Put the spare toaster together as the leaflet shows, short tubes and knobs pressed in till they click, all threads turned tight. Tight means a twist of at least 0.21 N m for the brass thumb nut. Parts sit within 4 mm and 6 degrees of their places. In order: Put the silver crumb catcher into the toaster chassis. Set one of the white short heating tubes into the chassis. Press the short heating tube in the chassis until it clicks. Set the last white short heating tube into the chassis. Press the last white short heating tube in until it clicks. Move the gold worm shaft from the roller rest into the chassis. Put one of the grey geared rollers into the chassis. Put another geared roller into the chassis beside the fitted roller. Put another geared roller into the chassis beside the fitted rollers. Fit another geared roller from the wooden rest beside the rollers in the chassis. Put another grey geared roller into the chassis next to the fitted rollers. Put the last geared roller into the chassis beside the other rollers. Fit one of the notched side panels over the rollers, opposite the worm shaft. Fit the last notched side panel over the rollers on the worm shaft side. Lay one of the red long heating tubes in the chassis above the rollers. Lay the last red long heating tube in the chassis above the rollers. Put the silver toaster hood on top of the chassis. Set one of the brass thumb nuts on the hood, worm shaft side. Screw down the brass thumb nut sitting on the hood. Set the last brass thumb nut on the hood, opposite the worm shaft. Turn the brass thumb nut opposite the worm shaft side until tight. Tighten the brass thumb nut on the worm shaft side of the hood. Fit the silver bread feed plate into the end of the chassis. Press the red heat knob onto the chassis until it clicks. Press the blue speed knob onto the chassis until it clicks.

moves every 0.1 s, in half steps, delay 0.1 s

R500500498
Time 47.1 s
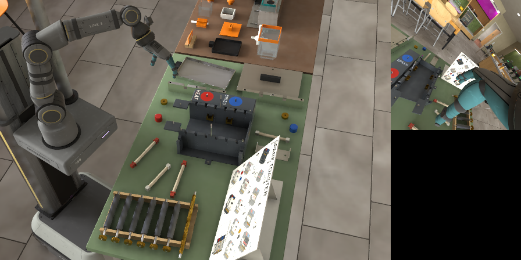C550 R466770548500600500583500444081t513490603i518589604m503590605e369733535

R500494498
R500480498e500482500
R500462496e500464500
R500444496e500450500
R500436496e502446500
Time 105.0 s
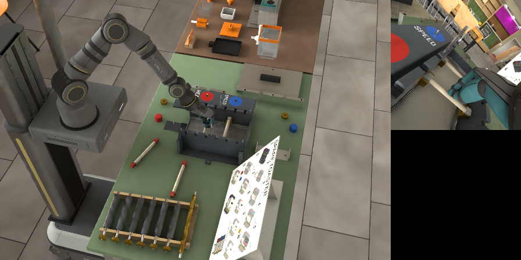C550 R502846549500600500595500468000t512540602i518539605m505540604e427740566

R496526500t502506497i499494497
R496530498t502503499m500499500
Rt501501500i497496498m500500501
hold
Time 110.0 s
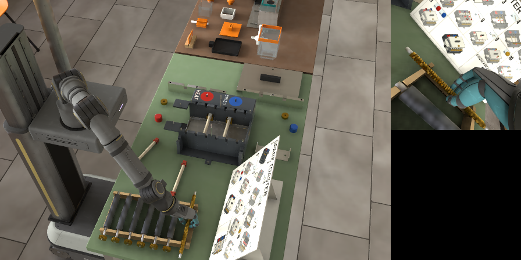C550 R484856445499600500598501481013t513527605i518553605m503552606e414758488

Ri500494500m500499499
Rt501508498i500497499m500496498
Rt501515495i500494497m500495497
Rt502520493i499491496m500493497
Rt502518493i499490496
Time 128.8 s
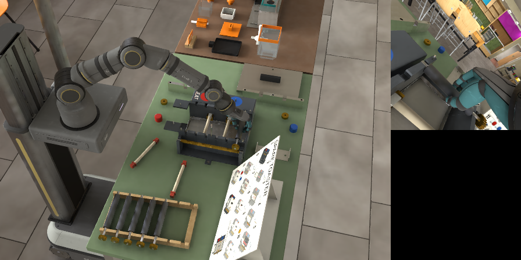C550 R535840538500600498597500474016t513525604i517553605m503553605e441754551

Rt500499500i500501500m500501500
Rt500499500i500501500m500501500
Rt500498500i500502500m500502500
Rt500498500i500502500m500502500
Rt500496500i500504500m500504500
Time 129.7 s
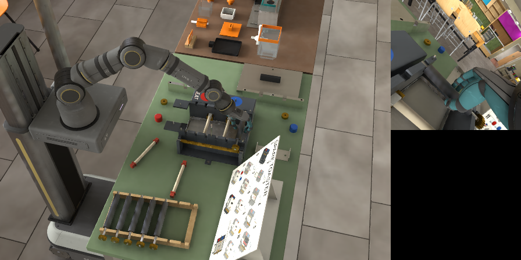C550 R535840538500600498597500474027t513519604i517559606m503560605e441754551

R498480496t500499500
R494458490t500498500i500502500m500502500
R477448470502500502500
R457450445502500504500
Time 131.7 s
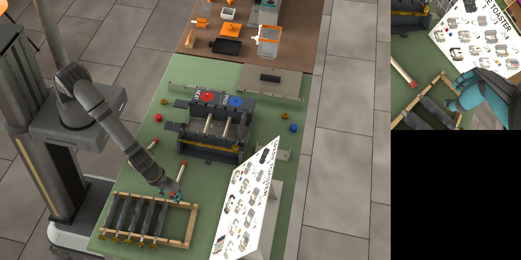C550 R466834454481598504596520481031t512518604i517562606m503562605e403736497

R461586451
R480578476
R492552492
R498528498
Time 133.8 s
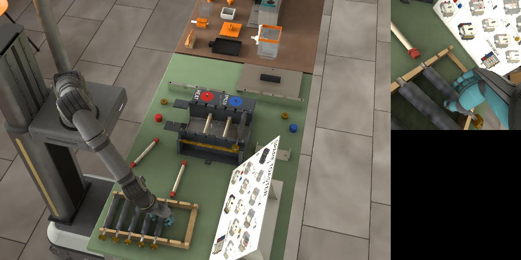C550 R461856448479598504596521482031t512518604i517562606m503562605e404750487

Rt500502500i500496500m500497500
Rt500504500i500494500m500495500
Ri500494500m500495500
Rt500504501i500494500m500495500
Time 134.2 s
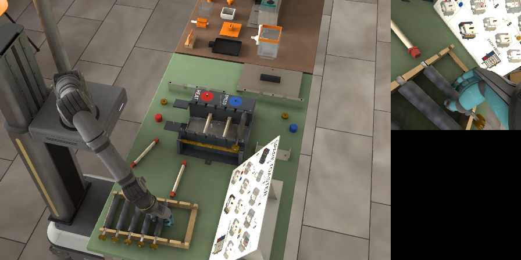C550 R461856448479598504596521482027t513519604i517558606m503559605e404751487

Rt500503501i500494500m500495500
Rt500504500i500499499m500495500
Rt500505500i500500499m501500500
Rt501507498i500493498m500498499
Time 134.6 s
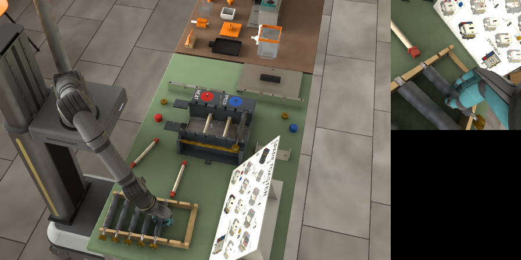C550 R461856448479598504596521482019t513523605i518555606m503554606e404751487

Rt501512496i500488497m500496498
Rt501516494i499485496m500493497
hold
Ri499487496
hold
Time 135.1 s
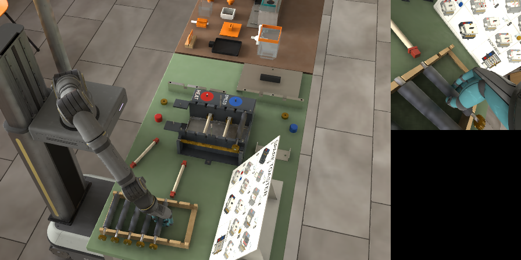C550 R461856448479598504596521482017t512524604i517553606m503554605e404751487

Rt502516495
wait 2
R500478500
R502452500
R504412502498500498500
R508382506
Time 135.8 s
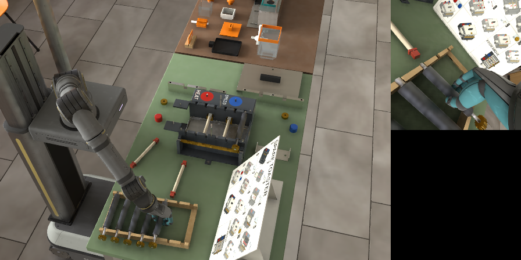C550 R461854448479598504596521482017t513524604i517553606m503554605e404749487

R524372520
R543380537500500498500
R575410561498502496500
R599442582498502494500
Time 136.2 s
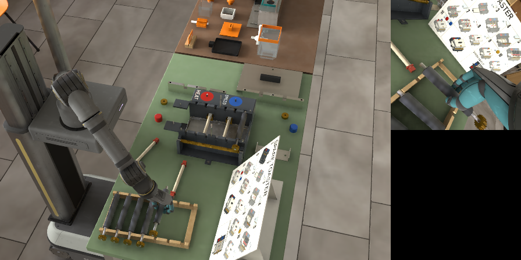C550 R464835450480598503596520482017t513524604i517553606m503554605e402738495

R618470596496502494500
R626486604496502494500
R628494612496504492500
R626498618496504492500
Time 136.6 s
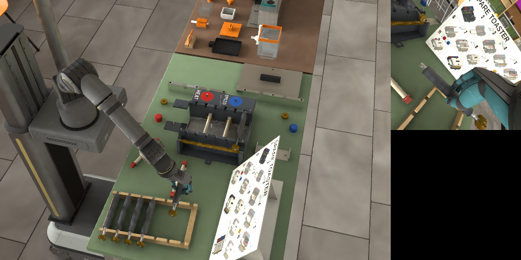C550 R482827465483599502597517480017t513524604i517553606m503554605e410734504

R618498626496502490500
R612498632496502490500
R600498638496502490500
R589498646496504492500
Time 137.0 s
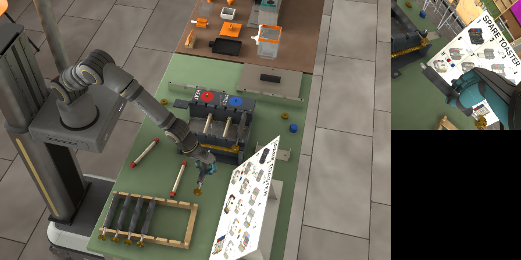C550 R502827484488599500597512478017t513524604i517553606m503554605e421735515

R579498653494504492500
R569498659494502490500
R559498663494502490500
R551498663494502490500
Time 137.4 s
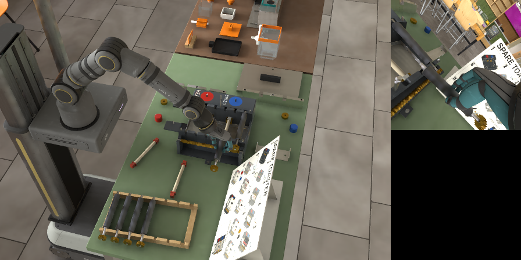C550 R516828509492600497597507476017t513524604i517553606m503554605e430736531

R545502649496502492500
R538508629496502492500
R526520590
R515530554
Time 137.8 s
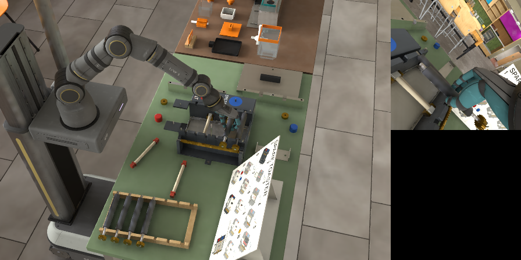C550 R524828533497600495597501475017t513524604i517553606m503553605e433740549

R508524524
R502514508
hold
hold
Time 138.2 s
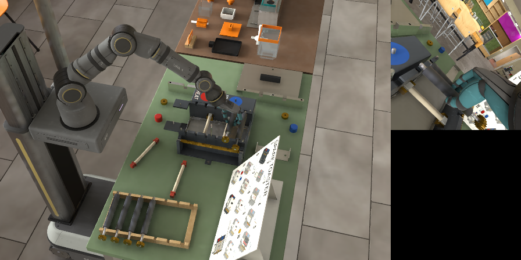C550 R526832540498600494597500474017t513524604i517553606m503553605e435743555

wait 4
R498498496
hold
hold
hold
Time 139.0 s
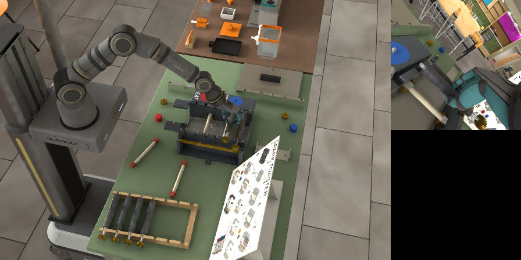C550 R526832540499600494597500474017t513524604i517553606m503553605e435743555

hold
R498502498
R498506500
R498510500500502500500
R498512500
R498512500500502500500
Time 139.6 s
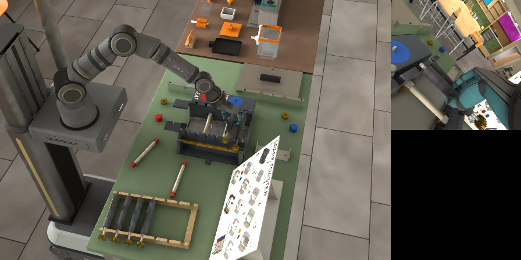C550 R526833540498600494597500474017t513524604i517553606m503553605e435744555

R500512500
R500514498
R500514500
R500512502
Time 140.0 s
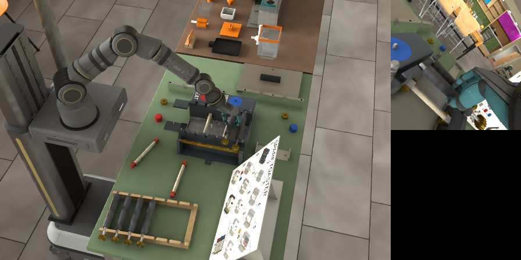C550 R526836540498600494596500473017t513524604i517553606m503554605e436745556

R500510504
R500510504504500498500
R500512500506500498500
R500512496510500498500
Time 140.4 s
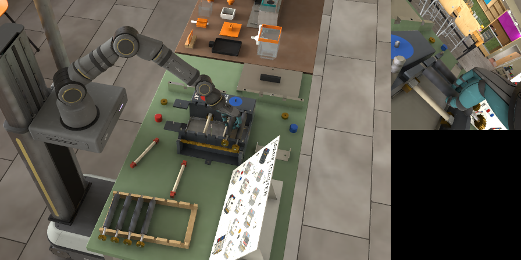C550 R526838541499600494596500473017t513524604i517553606m503554605e436746556

R498510494512500498500
Rt501516495m500496499
R498506496
hold
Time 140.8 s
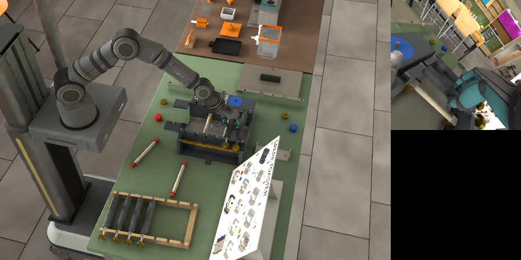C550 R526839541500600500596500473016t512524604i517553606m503553605e437746552

hold
hold
hold
R500500498500500500500
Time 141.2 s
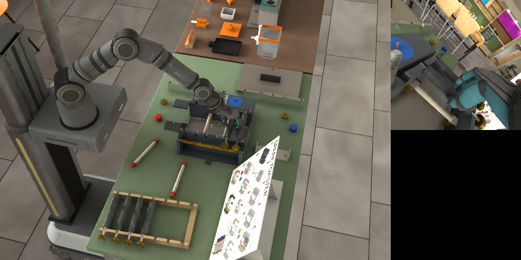C550 R526839541501600500596499473016t512524604i517553606m503553605e437746552

hold
hold
hold
R500498498500500500500
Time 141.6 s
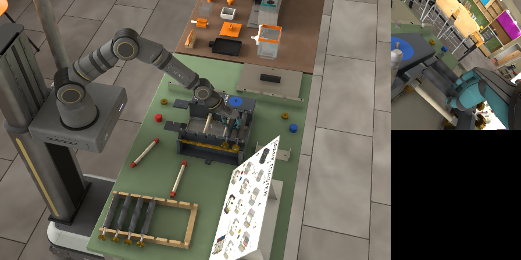C550 R526839541501600500596499473016t512524604i517553606m503553605e437746552

hold
hold
hold
R500500498t501513497i500490497m500497499
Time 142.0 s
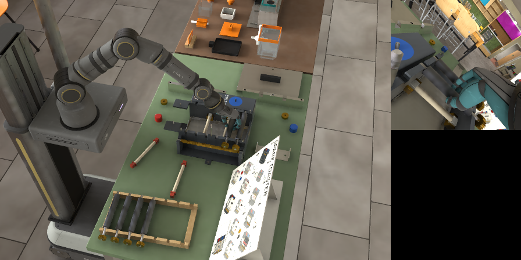C550 R526839541501600500596499473017t512524604i517553606m503553605e437746553

Rt500505499i500496499m500499500
Rt500499500i500501500m500501500
Rm500502500
Rt500499500i500502500m500503500
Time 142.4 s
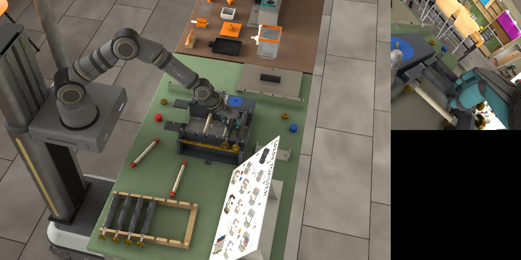C550 R526839541501600500596499473019t512522605i518554606m503553605e437746553

Rt500498500i500502500m500504500
Rt500495500i500506500m500507500
Rm500508501
Rt501498500m500509501
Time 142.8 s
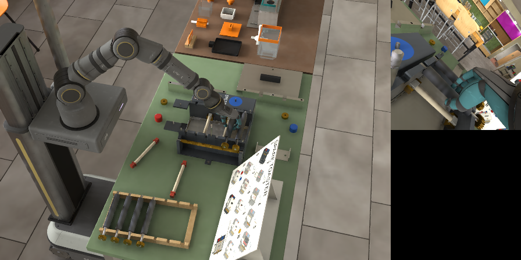C550 R526839541501600500596499473026t512518605i518559606m504555604e437746553

Rm500509501
R502500498m500510501
R504482498502500502500t500499500i500501499m500512501
R502458496m500512502
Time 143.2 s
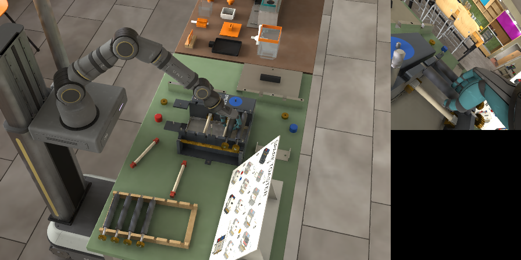C550 R525839541501600500596499473028t513518605i518560606m504557604e436745553

R498420490i500501500m500511502
R488384484502500502500m500499500
R469376461502500504500m500495500
R447392435502498506500m500494500
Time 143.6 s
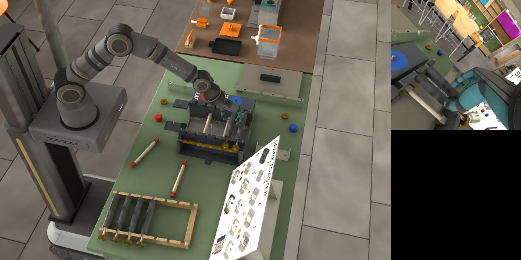C550 R525825539500600501596500473035t513517605i518562606m504567606e433740551

R422426403502498506500m500496500
R404458380502496508500
R390482368502496510500
R386494364502496510500
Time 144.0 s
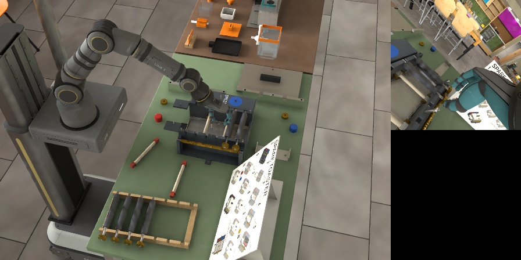C550 R510814521496600502597504475032t513517605i518562606m504562606e419726538

R384498362502496510500
R385498360502496510500
R385500360502496510500
R385500358502496510500
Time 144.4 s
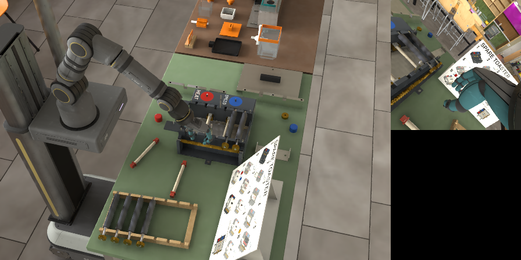C550 R491813499491600503597510477032t513517605i518562606m504562606e408722527

R385500358502496510500
R385498358500496510500
R385500360500496510500
R387502360502496510500
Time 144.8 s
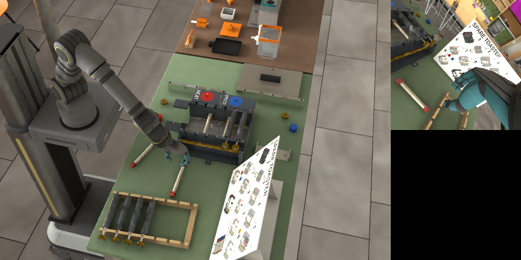C550 R474813479486599503597514479032t513517605i518562606m504562606e403722521

R390514366502496508500
R398532374502496508500
R418570400500496506500
R439606427500498506500
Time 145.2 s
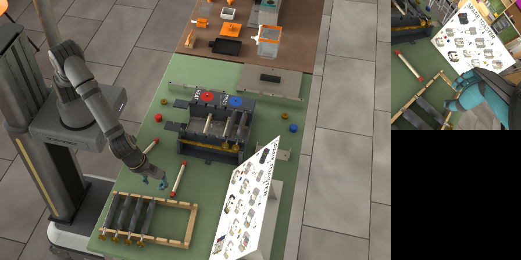C550 R456816457482598504596519481032t513517605i518562606m504562606e399724513

R465636457
R482648480
R494630494
R498600500
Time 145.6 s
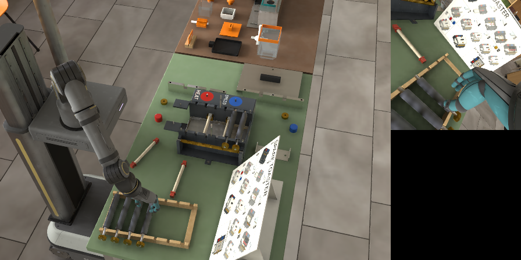C550 R450838450480598504596521482032t513517605i518562606m504562606e401733500

R500560500
hold
hold
hold
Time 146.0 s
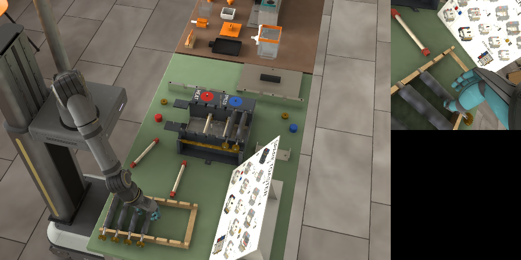C550 R450848450480598504596521482032t513517605i518562606m504562606e402740493

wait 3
R500500502
R502500502
hold
hold
R498518500
R496534502
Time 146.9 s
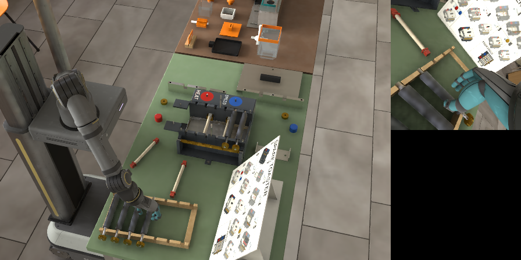C550 R450848450480598504596521482032t513517605i518562606m504562606e402740493

R496546502
R498546500
R500534500
hold
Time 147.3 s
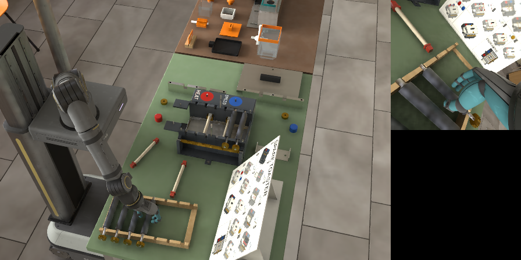C550 R449854450480598504596521482032t513517605i518562606m504562606e402743490

hold
Rt500503500i500496500m500496500
Rt500505500i500494500m500494500
Rt500505500i500494500
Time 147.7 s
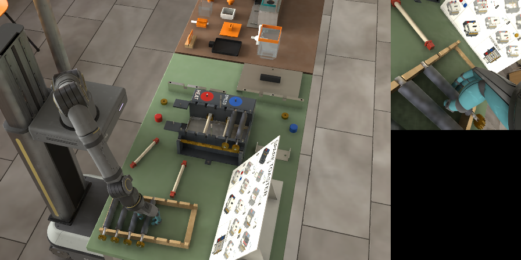C550 R449857450480598504596521482031t513517605i518561606m504561606e402745489

Rt500505500i500494500m500494500
Rt500505500i500494500m500494500
Rt500504500i500499500m500496500
Rt500502499i500496499m500498499
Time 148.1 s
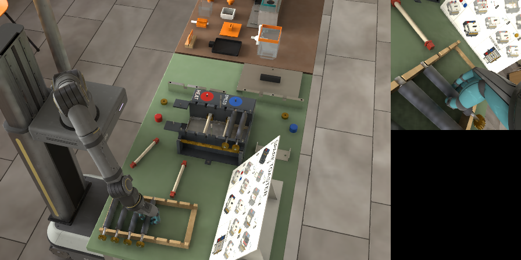C550 R450857450480598504596521482019t513523605i518555606m504555606e402745489

Rt501509498i500493498m500497498
Rt501515495i499488496m500494497
Rt501516495i499488496
Rt501517495i499487496m500493498
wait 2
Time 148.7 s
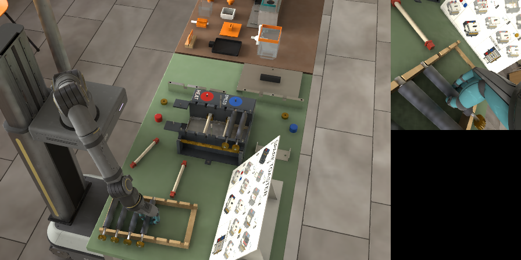C550 R449857450480598504596521482017t513524604i517553606m503554606e402745489

hold
R500478500
R500452500
R500412500
R500378500
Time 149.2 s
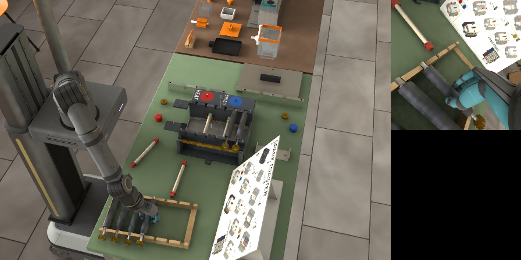C550 R449852450480598504596521482017t512524604i517553606m503553606e401741492

R500350500
R502338504
R512342518
R525356536500502498500
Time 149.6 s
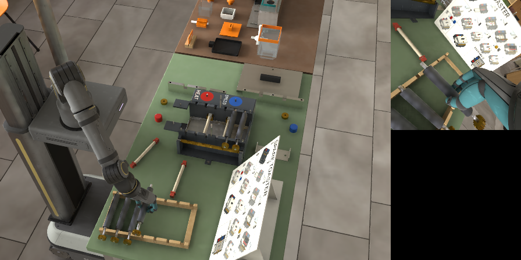C550 R449832450480598503596520482017t512524605i517553606m503553606e400732501

R547388565498502496500
R566422593498502496500
R582456616498502494500
R594480630498502492500
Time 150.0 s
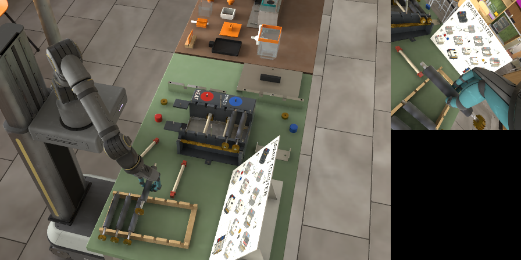C550 R456812459481598503596519481017t512524605i517553606m503553606e398723514

R598494638496502492500
R599498640496504492500
R599500642496504492500
R599498642496502490500
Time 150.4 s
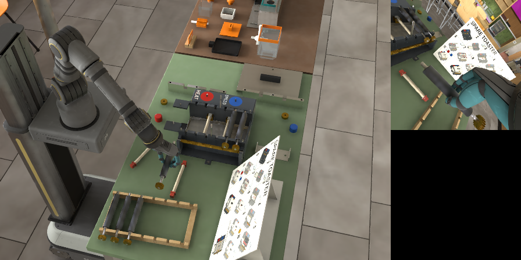C550 R471810481485599501597515479017t512524605i517553606m503553606e399720524

R599498642496502490500
R599498642496502490500
R601498642496504490500
R601500642496504490500
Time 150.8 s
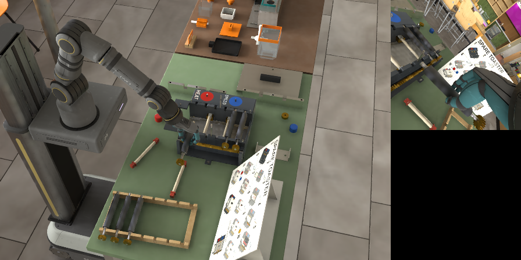C550 R488810504490599498597509477017t512524605i517553606m503553606e404720531

R601500644496504490500
R597506642496502492500
R588526628496502492500
R574552609498502492500
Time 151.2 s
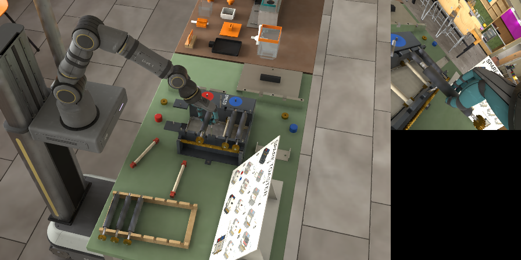C550 R505810526495600496597504475017t512524605i517553606m503553606e414723540

R555584577498502494500
R535604551
R518598524
R506580510
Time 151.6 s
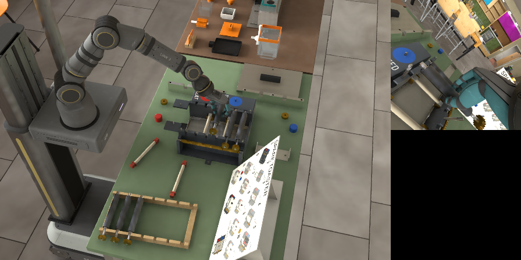C550 R516824542497600494597501474017t512524605i517553606m503553606e427734551

R502548500500500498500
hold
hold
hold
